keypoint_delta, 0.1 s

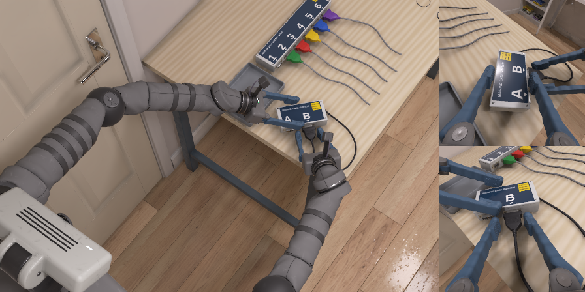R 163 1564 836, -14 50 86, 99 1 15, 47. L 124 1540 902, 86 50 8, 10 -2 -99, 69. Camera 1588, -6 89 46, 100 6 0

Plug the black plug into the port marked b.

R502492489496500500505500501 L501502500498501513499499493
